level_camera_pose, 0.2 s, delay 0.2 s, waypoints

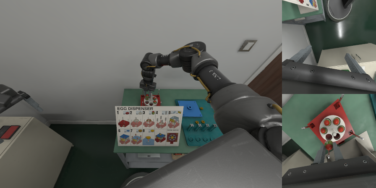R 51 589 548, 1 100 -1, 93 -1 -38, 26. L -402 315 166, 0 100 0, -39 0 -92, 110. Base. Camera 776, 0 73 69, 100 0 0
R513647387501600499593499462026 L399579291500600500461500408110 B500500500

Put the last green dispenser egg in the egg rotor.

R513657387500600500593500462021 L400579292500600500461500408110
